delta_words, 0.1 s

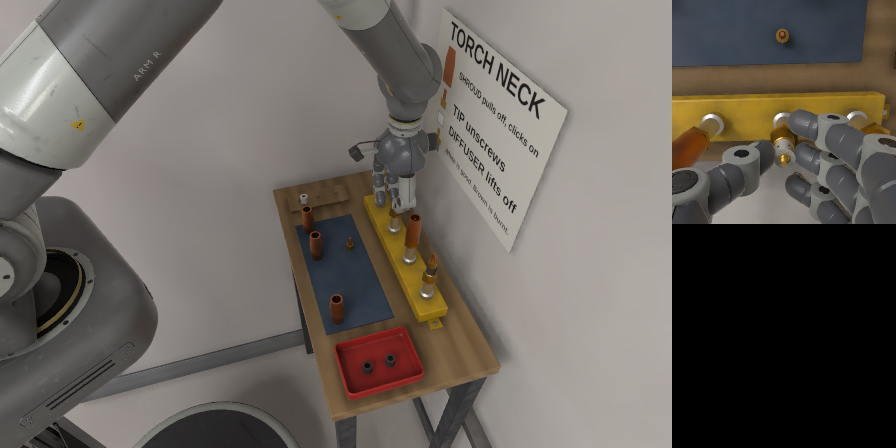R 108 623 655, 0 100 0, -19 0 98, 14, tips 0 -19 176, 30 12 177, 0 18 179, -30 13 177. Base. Camera 1611, -2 73 69, 100 3 0

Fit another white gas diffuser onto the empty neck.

R left 1 up 1 tipaway 0 open 3t500498500i500503500m500502500r500503500 B500500500
